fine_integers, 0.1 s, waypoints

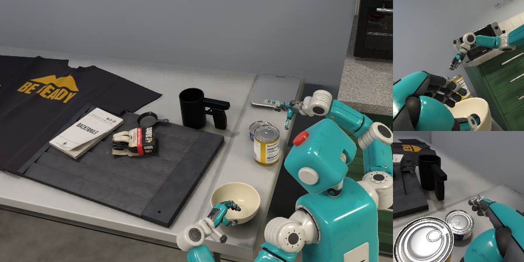R 461 -93 159, 14 68 -72, 97 -24 -4, 63, tips 10 -24 70, 14 88 70, 2 88 71, -8 88 68, -21 83 54. L 215 210 120, -3 -77 -64, -58 53 -61, 24, tips 9 -14 82, 14 -48 83, 3 -48 83, -8 -48 80, -18 -49 72. Camera -599 629 1207, 71 -29 -64, -44 -89 -9
46144,-9267,15886,-20121,-15420,-7647,6340,971,-2448,6985,1376,8758,7009,247,8792,7099,-841,8805,6829,-2072,8343,5377,21496,21045,12046,7830,-24976,11522,2376,939,-1425,8203,1389,-4758,8299,266,-4822,8280,-826,-4807,8046,-1833,-4917,7190

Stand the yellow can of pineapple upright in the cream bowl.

46253,-8637,15045,-20118,-15426,-7644,6340,929,-2394,7051,1394,8712,7057,254,8748,7134,-835,8807,6824,-2069,8343,5479,21531,21089,11989,7859,-24985,11546,2311,946,-1403,8205,1384,-4738,8314,267,-4817,8283,-828,-4802,8049,-1829,-4904,7190
